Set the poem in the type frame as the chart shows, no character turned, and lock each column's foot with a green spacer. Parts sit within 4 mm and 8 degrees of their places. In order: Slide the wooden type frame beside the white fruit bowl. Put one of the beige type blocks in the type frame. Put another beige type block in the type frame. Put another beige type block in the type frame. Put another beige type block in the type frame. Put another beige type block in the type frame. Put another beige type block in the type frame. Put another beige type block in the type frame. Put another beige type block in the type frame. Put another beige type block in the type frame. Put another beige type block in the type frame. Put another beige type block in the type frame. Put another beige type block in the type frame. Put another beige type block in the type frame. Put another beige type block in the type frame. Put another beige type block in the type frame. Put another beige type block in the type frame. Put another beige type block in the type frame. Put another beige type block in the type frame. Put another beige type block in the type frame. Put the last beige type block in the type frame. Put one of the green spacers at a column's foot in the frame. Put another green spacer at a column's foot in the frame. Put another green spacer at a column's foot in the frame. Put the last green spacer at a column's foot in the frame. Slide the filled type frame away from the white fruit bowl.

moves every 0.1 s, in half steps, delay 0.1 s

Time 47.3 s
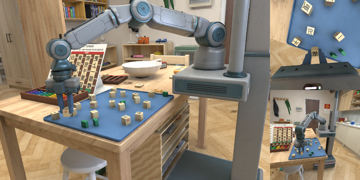C516 R438571428500600500600500493023e508485472

R537468543
R555482565498504499500
R570492583
R580498597501504498500
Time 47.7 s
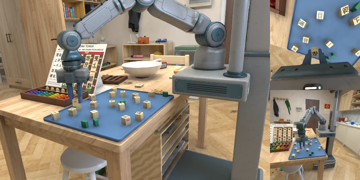C516 R447566439499600500600501491023e512469480

R583500605501504498500
R583500607501506498500
R581500610
R576500613501504498500
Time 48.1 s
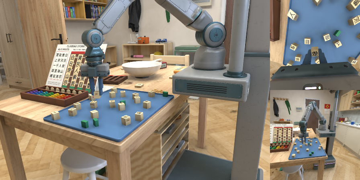C516 R464566461499600500599500487023e520451493

R573500616501504498500
R568500618501506498500
R563500619500506500500
R558500623500504500500
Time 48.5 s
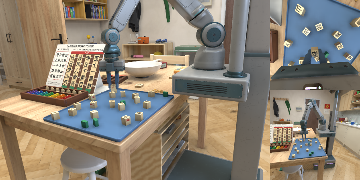C516 R478566485500600500599500484023e529440506

R552500625501504498500
R545500629501506498500
R536500630
R526500633502504501500
